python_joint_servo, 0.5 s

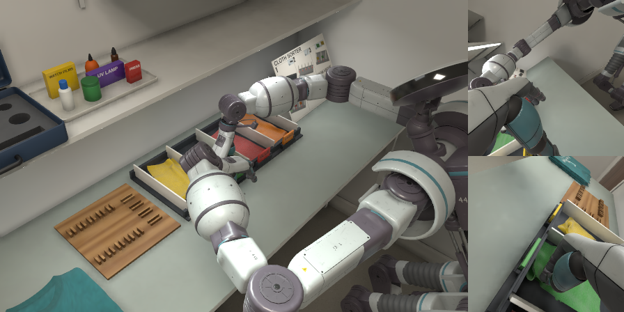R joints 122 7 -91 76 95 -71 -25, 742 200 32, 2 -33 -95, -3 94 -33, 0, tips 14 59 150, 27 56 152, 5 68 155. L joints 130 89 -89 116 133 -73 -65, 532 372 166, 1 -15 -99, -4 99 -15, 119, tips 21 14 152, 30 -129 154, 6 -130 155. Torso joints 314. Base. Camera -147 1130 1131, 53 -57 -63, -72 -69 2
right.servo_j([2.132, 0.124, -1.594, 1.326, 1.662, -1.245, -0.429])
right.gripper.move(0.000)
right.move_thumb(0.014, 0.059, 0.150)
right.move_index(0.027, 0.056, 0.152)
right.move_middle(0.005, 0.068, 0.155)
left.servo_j([2.261, 1.548, -1.551, 2.017, 2.328, -1.283, -1.127])
left.gripper.move(0.119)
left.move_thumb(0.021, 0.014, 0.152)
left.move_index(0.030, -0.129, 0.154)
left.move_middle(0.006, -0.130, 0.155)
torso.move(0.314)
base.move(0.000, 0.000, 0.000)

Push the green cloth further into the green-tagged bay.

right.servo_j([2.125, 0.105, -1.584, 1.264, 1.668, -1.257, -0.474])
right.move_thumb(0.024, 0.076, 0.143)
right.move_index(0.029, 0.044, 0.147)
right.move_middle(0.006, 0.059, 0.150)
left.move_thumb(0.021, 0.014, 0.151)
left.move_middle(0.006, -0.130, 0.154)
